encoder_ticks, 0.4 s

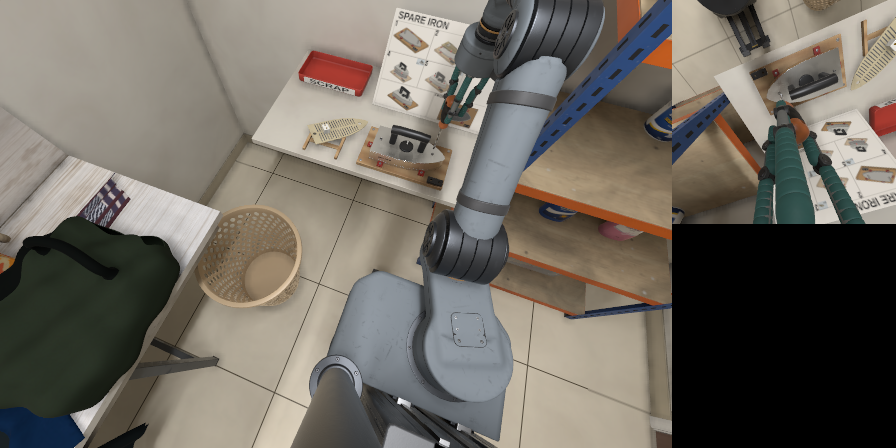R joints -19 11 38 70 -25 86 141, 639 108 250, -1 0 -100, -37 93 1, 38. Torso joints 849. Base. Camera -5 190 809, 37 14 -92, 36 -93 0
1834,2178,2475,2848,1766,3027,3648,38,849,0,0,2048

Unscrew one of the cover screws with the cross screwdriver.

1833,2181,2478,2853,1772,3015,3652,24,849,0,0,2048
